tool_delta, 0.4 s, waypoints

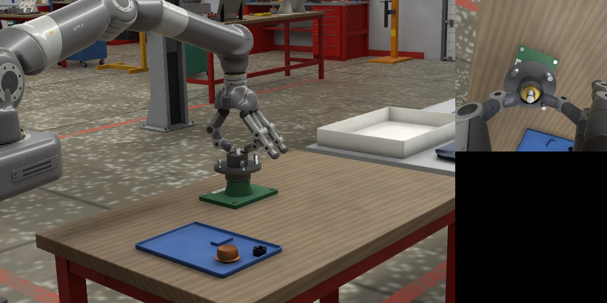R 9 470 1899, 0 100 0, 90 0 -43, 36, tips 0 -31 158, 30 116 164, 0 28 160, -30 116 164. Base. Camera 599, -1 24 97, 100 4 0

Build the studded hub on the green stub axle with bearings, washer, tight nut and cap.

R499500498500500500499t500501500i500509492m500500500r500509492 B500500500
